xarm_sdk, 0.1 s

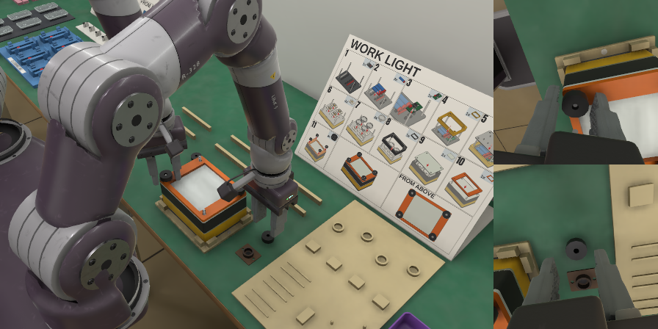R 410 -134 856, 1 1 -100, 2 -100 -1, 38. L 315 71 895, 0 -1 -100, 92 -39 1, 34. Base. Camera -6 -555 1543, 48 56 -67, 76 -65 0
right.set_servo_cartesian([409.8, -133.5, 856.2, -179.5, -0.5, 1.3])
right.set_gripper_position(345)
left.set_servo_cartesian([314.5, 70.9, 895.1, 179.6, 0.3, 67.0])
left.set_gripper_position(306)
base.move(0.0, 0.0, 0.0)

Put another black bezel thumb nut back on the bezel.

right.set_servo_cartesian([409.8, -133.4, 856.2, -179.5, -0.4, 1.3])
left.set_servo_cartesian([314.8, 71.5, 894.9, 179.8, 0.4, 97.8])
base.move(0.2, -0.1, 0.0)
